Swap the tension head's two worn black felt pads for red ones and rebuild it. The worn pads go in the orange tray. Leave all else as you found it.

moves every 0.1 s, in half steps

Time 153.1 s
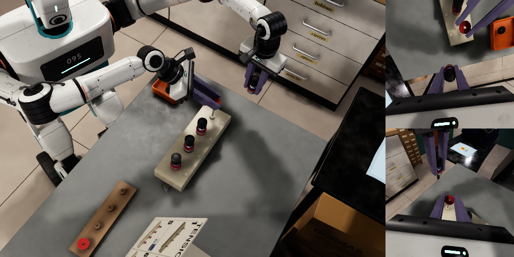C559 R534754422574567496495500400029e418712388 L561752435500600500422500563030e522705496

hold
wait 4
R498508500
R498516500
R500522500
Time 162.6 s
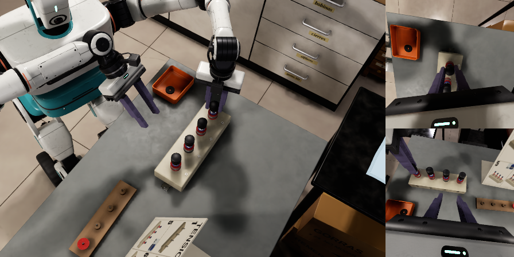C559 R484749402548582469446500416046e391694379 L532761422500600500592500462029e525712494

L500502500500612500500
L502502500500612500500
L502502500500612500500e504508501
L502502500500612500500
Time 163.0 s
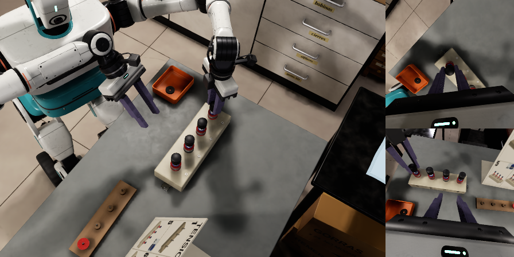C559 R484749402549582469446500416046e391694379 L532761422500600500531500405029e526715494

L502502500500612500500
L502502500500612500500
L502502500500612500500e500500502
L502502500500612500500e495490503
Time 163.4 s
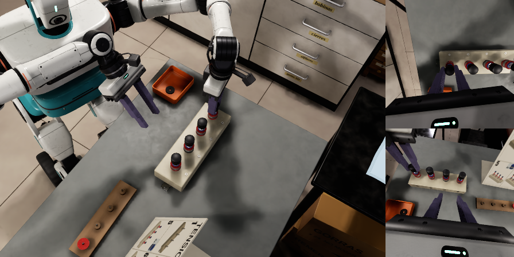C559 R484749402548582469446500416046e391694379 L532761422500600500457500410029e527717494

L502502500500612500500
L500502500500604500510
L500502500500564500509
L500502500500522500500
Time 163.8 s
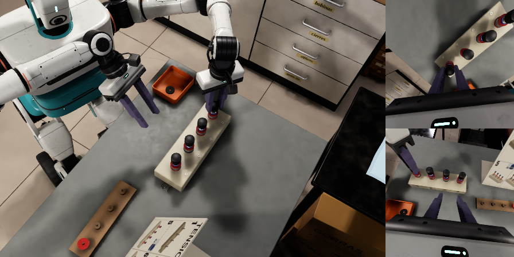C559 R484749402548582469446500416046e390695379 L532761422500600500408500461029e527717493

hold
hold
hold
L500498498500492500500
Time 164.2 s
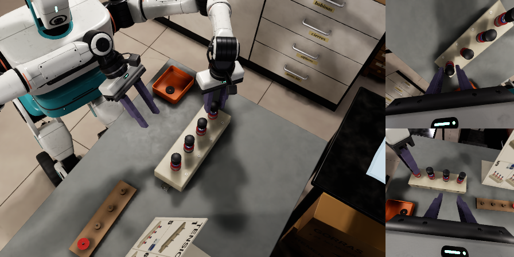C559 R484749402548582469446500416046e390695379 L532761422500600500408500460038e527718494

L500498498500452500500e495486503
L500500500500408500500
L500500500500390500500
L500500500500388500500
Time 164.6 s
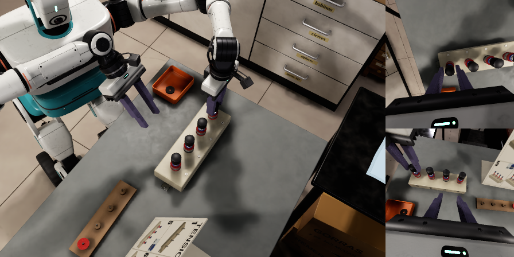C559 R484749402548582469446500416046e391695379 L532761422500600500445500417038e526715494

L500500500498388500500
L500500500498386500500e495486507
L500500500500386502500
L500498500500388502500
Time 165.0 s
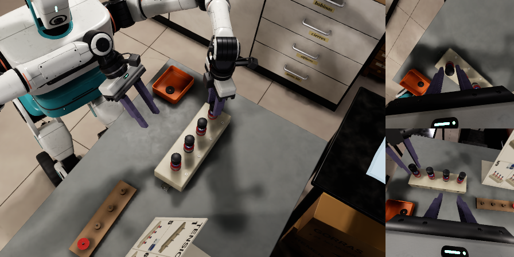C559 R484749402548582469446500416046e391695379 L532761422500600500539500408038e525713495

L500500500500388500500
L500500500500386500500e493484505
L500500500500386500500
L500500500500388500500
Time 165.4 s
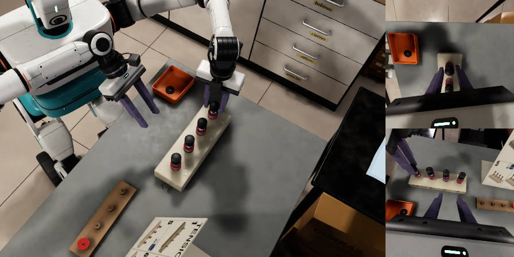C559 R484749402548582469446500416046e391695379 L532761422500600500596500471038e524710495

L500500500500388500500
L498500500500388500500e491482504
L498500500500386500500
L500498500500386500500
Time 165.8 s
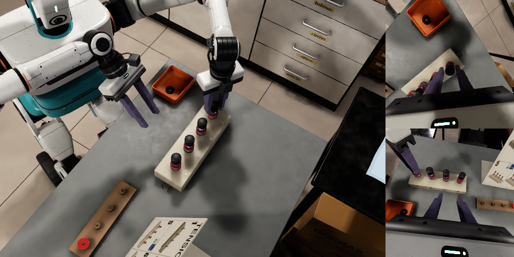C559 R484749402548582469446500416046e391695379 L532761422500600500584500555038e523707495

L502500500500388500500
L500500500500388500500e489482504
L500500500500386500500
L500500500500386498500
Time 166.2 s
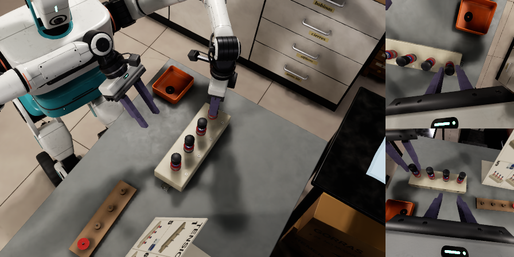C559 R484749402548582469446500416046e391695379 L532761422500600500511500599038e521703496

L500500500500388500500
L500500500500388500500e486480499
L500500500500388500500e492488498
L500498500500388500500
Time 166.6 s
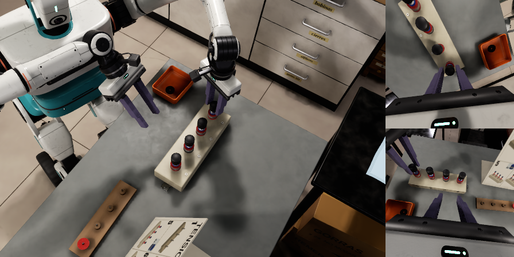C559 R484749402548582469446500416046e391695379 L532761422500600500432500573038e518700496

L500500500500386500500
L500500500500394500485
L500500500500436500500
L500500500500478500500
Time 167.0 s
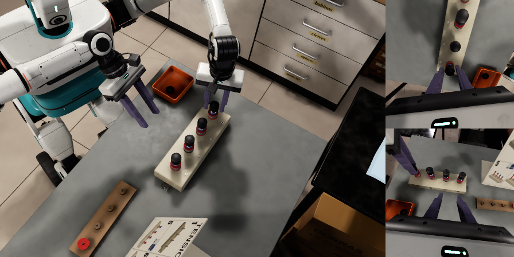C559 R484749402548582469446500416046e391695379 L532761422500600500402500520038e517698496

hold
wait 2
L500500500500500500500
hold
hold
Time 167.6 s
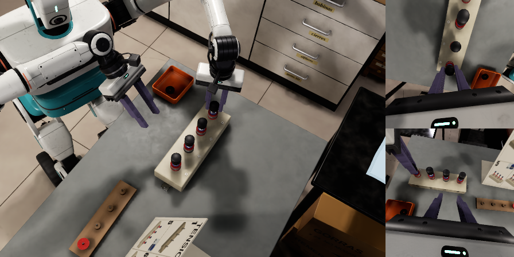C559 R484749402548582469446500416046e391695379 L532761422500600500402500519029e516697496

L500500500500548500490
L500500500500596500500
L500500500500610500500
L500500500500612500500
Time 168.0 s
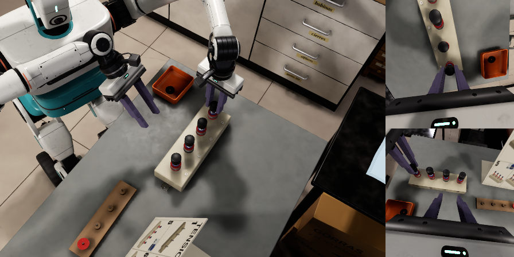C559 R484749402548582469446500416046e391695379 L532761422500600500428500570029e519701496

L500500500500612500500
L500500500500612500500
L500500500500612500500e509512498
L500500500500612500500
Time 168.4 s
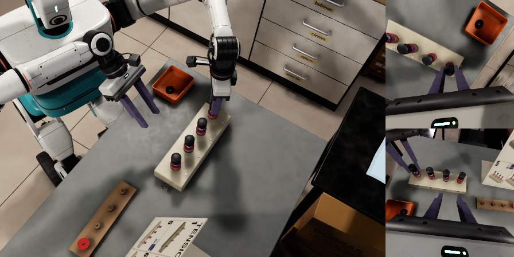C559 R484749402548582469446500416046e391694379 L532761422500600500507500600029e522705496

L500500500500612500500
L500500500500612500500
L500500500500612500500e504510499
L500500500500612500500
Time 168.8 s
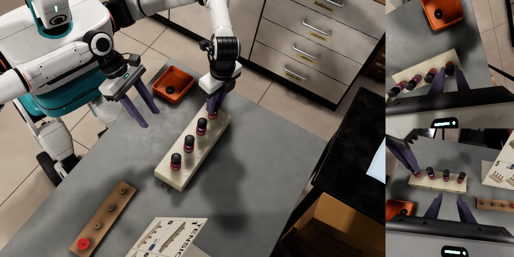C559 R484749402548582469446500416046e391695379 L532761422500600500574500568029e523708496

L500500500500612500500
L500500500500612500500
L500500500500612500500
L500500500500614500500e504510499
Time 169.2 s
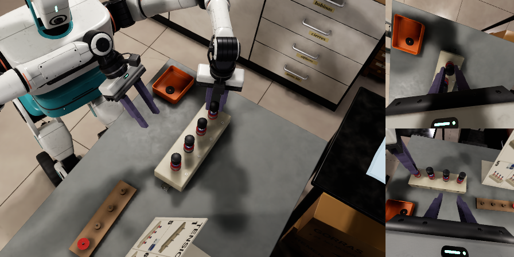C559 R484749402548582469446500416046e391695379 L532761422500600500597500477029e525712495

L500500500500612500500
L500500500500612500500
L500500500498612500500
L500500500498612500500e504508501
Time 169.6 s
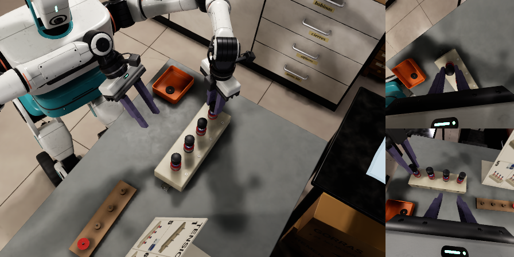C559 R484749402548582469446500416046e391695379 L532761422500600500545500411029e526714494

L500500500500612500500
L500500500500612500500
L500500500500612500500
L500500500500612500500e502506500
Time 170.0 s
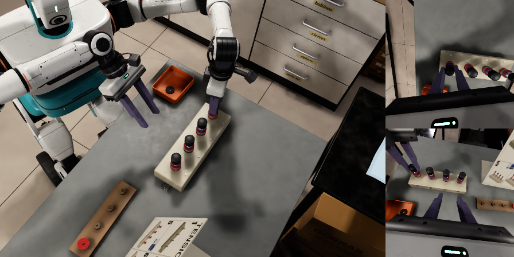C559 R484749402548582469446500416046e391695379 L532761422500600500461500408029e527717493

L500500500500612500500
L500500500500606500510
L500500500500566500500
hold
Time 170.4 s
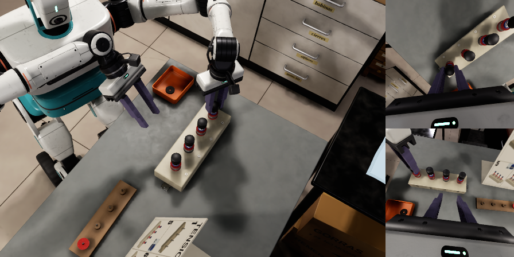C559 R484749402548582469446500416046e391695379 L532761422500600500410500456029e528718493

hold
hold
hold
L500500500500492500500
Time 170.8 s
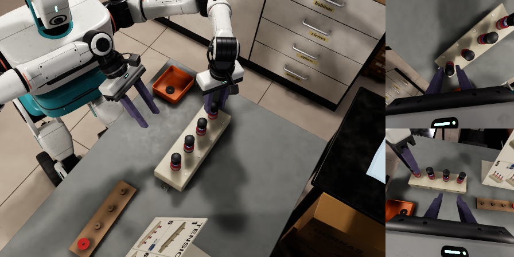C559 R484749402548582469446500416046e391695379 L532761422500600500410500456039e528718493

L500500500500452500500
L500500500500408500500e497490505
L500500500500390500500
L500500500500388500500
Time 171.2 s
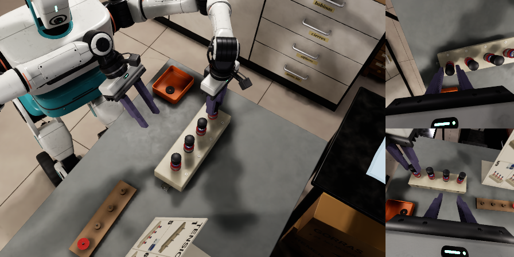C559 R484749402548582469446500416046e391694379 L532761422500600500440500420039e527717494

L500502500498388500500e497488505
L500500500498386500500
L500498500500386500500
L500500500500388502500
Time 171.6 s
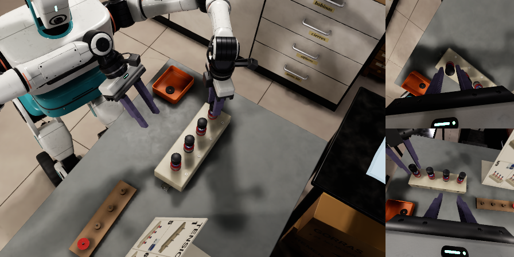C559 R484749402548582469446500416046e391694379 L532761422500600500534500406039e526714494

R500500500 L500500500500388502500e495486505
L500500500500386500500
L500500498500386500500
L500500500500388500500
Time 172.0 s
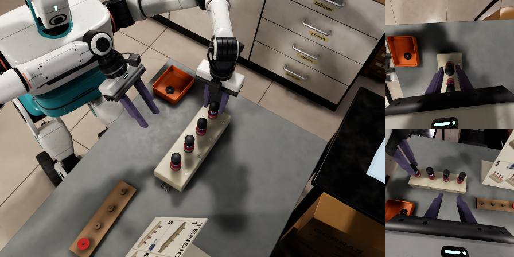C559 R484749402548582469446500416046e391694379 L532761422500600500594500465039e525712495

L500500500500388500500e493486505
L500500500500388500500
L500498500500386500500
L500500500500386500500e491482504
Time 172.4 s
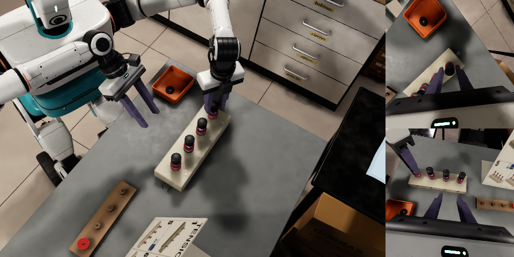C559 R484749402548582469446500416046e391694379 L532761422499600500587500550039e524709495

L500500500500388498500
L500500500500388498500
L500500500500386500500
L500500500500386500500
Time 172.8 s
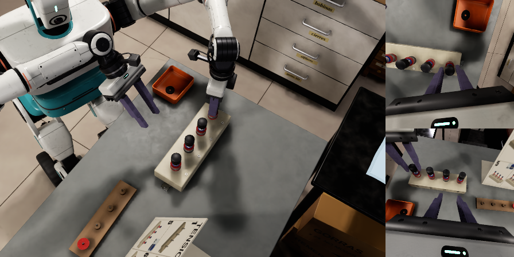C559 R484749402548582469446500416046e391694379 L532761422500600500517500598039e522706496

L500500500500388500500e487480502
L500500500500388500500
L500498500500388500500
L500500500500386500500
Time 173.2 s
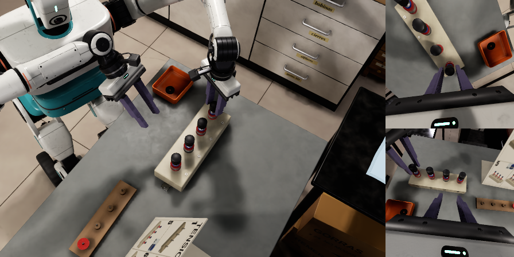C559 R484749402548582469446500416046e391694379 L532761422500600500436500577039e520702496

L500500500500386500500
L500500500500396500484e484478499
L500500500500436500500
L500500500500478500500
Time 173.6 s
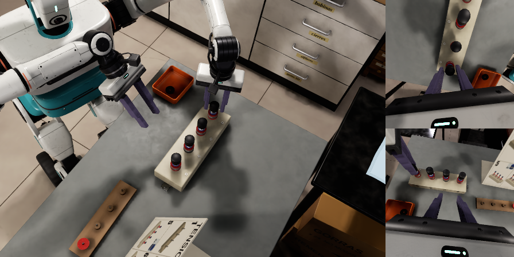C559 R484749402548582469446500416046e391694379 L532761422500600500401500516039e517698496

L500500500
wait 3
L500500500500500500490
hold
hold
L500500500500548500500
L500500500500596500500
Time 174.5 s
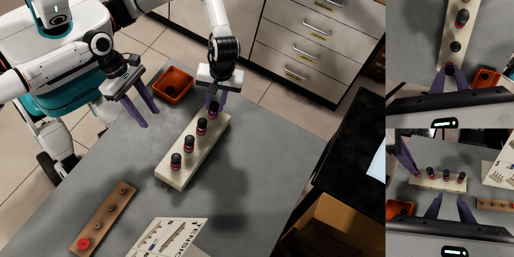C559 R484749402548582469446500416046e391694379 L532761422500600500402500520029e517699496

L500500500500612500500
L500500500500614500500
L500500500500614500500
L500500500500612500500e508514500
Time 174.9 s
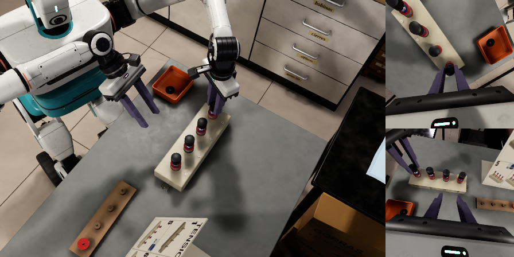C559 R484749402548582469446500416046e391694379 L532761422500600500461500592029e521704496

L500500500500612500500
L500500500500614500500
L500500500500614500500
L500500500500612500500e506512499
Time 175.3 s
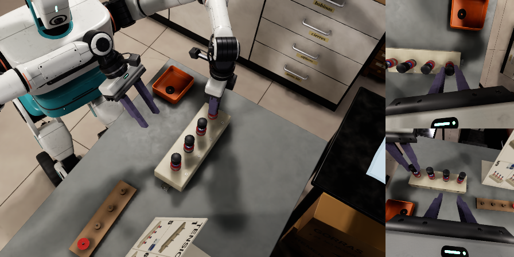C559 R484749402548582469446500416046e390695379 L532762422500600500546500589029e523707496

L500500500500612500500
L500500500500614500500
L500500500500614500500
L500500500500612500500e506512499
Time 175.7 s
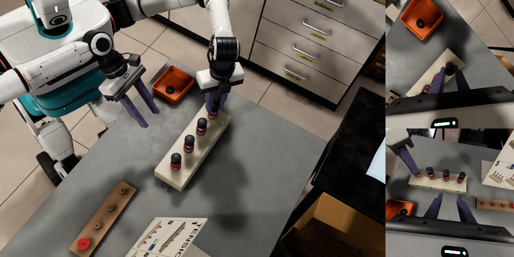C559 R484749402548582469446500416046e390695379 L532762422500600500595500533029e525711495

L500500500500612500500
L500500500500614500500
L500500500500614500500e502508498
L500500500500614500500
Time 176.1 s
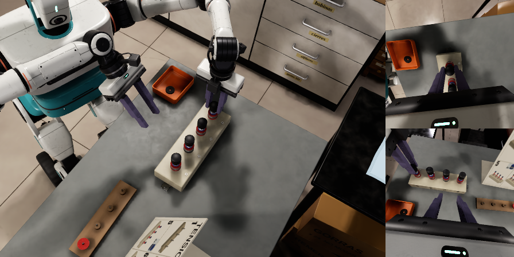C559 R484749402548582469446500416046e390695379 L532762422500600500580500439029e526713495

L500500500500614500500
L500500500500612500500
L500500500500612500500e504508499
L500500500500614500500
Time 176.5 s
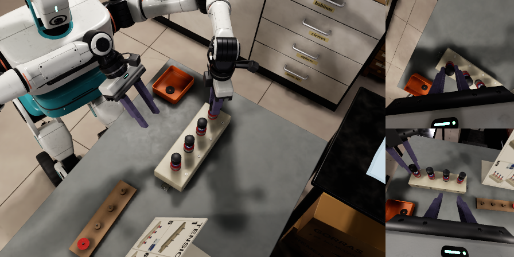C559 R484749402548582469446500416046e390694379 L532762422500600500505500400029e527715494

L500500500500614500500
L500500500500612500500
L500500500500612500500e502508500
L500500500500606500510
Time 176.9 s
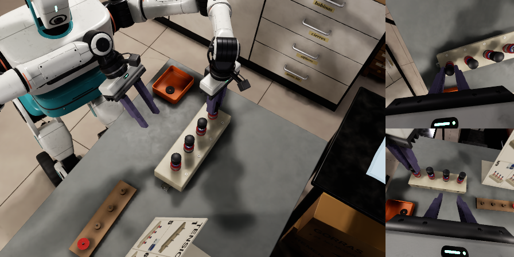C559 R484749402548582469446500416046e391694379 L532762422500600500426500432029e527718493

L500500500500566500500
L500500500500522500500
hold
hold
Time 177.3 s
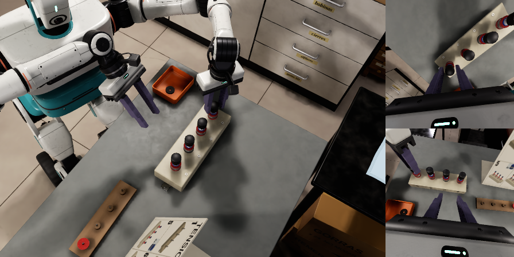C559 R484749402548582469446500416046e391694379 L532762422500600500410500457039e528718493

hold
L500500500500492500500
L500500500500452500500
L500500500500408500500e496490507
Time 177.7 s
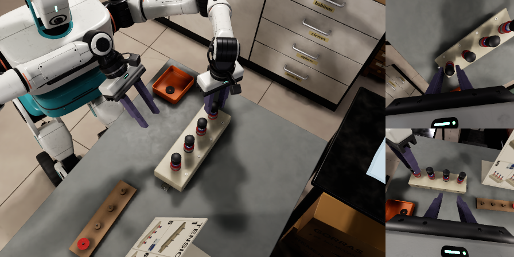C559 R484749402548582469446500416046e391694379 L532762422500600500418500443039e528718493

L500500500500390500500
L500500500500388500500
L500500500500386500500
L500500500500386500500e495486505
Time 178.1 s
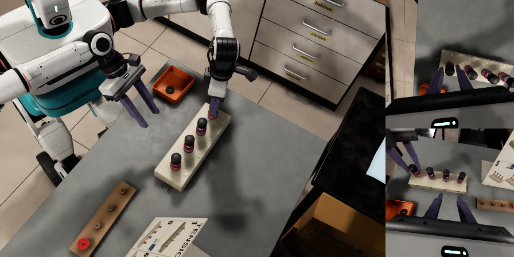C559 R484749402548582469446500416046e391694379 L532762422500600500490500400039e527716494

L500500500500388500500
L500500500498388500500
L500500500498386500500
L500500500500386500500e493484503
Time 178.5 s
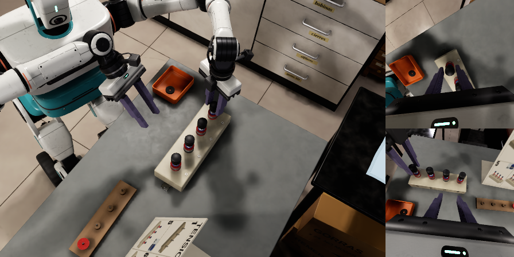C559 R484749402548582469446500416046e391694379 L532762422500600500570500429039e526714495

L500500498500388500500
L500498500500388500500
L500500500500386500500
L500500500498386500500e493484505
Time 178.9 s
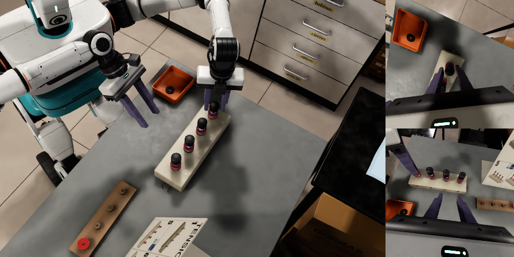C559 R484749402548582469446500416046e391694379 L532762422500600500600500508039e525711495

L500500500500388500500
L500500500500388500500
L500500500500386500500
L500500500500388500500e491482504
